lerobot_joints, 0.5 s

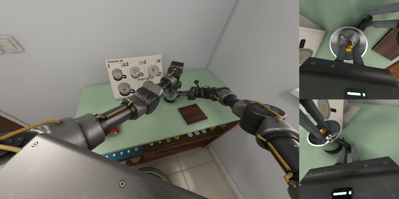R joints 73 11 -102 37 -17 38 -117, 741 -42 45, 26 81 -52, 95 -30 1, 14. L joints 62 -19 -12 34 19 -99 147, 693 35 80, 0 0 -100, -59 -81 0, 22. Torso joints 786. Base. Head 18 49. Camera 124 24 619, 62 20 -75, 31 -95 0
{"right_j1.pos": 72.5, "right_j2.pos": 11.5, "right_j3.pos": -101.5, "right_j4.pos": 36.7, "right_j5.pos": -17.4, "right_j6.pos": 38.0, "right_j7.pos": -116.9, "right_grip.pos": 12, "left_j1.pos": 62.5, "left_j2.pos": -19.0, "left_j3.pos": -12.5, "left_j4.pos": 34.2, "left_j5.pos": 18.9, "left_j6.pos": -98.5, "left_j7.pos": 147.4, "left_grip.pos": 20, "t1.pos": 786.4, "forward.pos": 0.0, "left.pos": 0.0, "turn_left.pos": 0.0, "pan.pos": 18.0, "tilt.pos": 48.9}

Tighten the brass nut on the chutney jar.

{"right_j1.pos": 72.5, "right_j2.pos": 11.4, "right_j3.pos": -101.5, "right_j4.pos": 36.5, "right_j5.pos": -17.4, "right_j6.pos": 38.1, "right_j7.pos": -116.8, "right_grip.pos": 0, "left_j1.pos": 64.6, "left_j2.pos": -19.6, "left_j3.pos": -10.1, "left_j4.pos": 27.8, "left_j5.pos": 17.2, "left_j6.pos": -94.0, "left_j7.pos": 148.5, "left_grip.pos": 0, "t1.pos": 786.4, "forward.pos": 0.0, "left.pos": 0.0, "turn_left.pos": 0.0, "pan.pos": 18.0, "tilt.pos": 48.9}
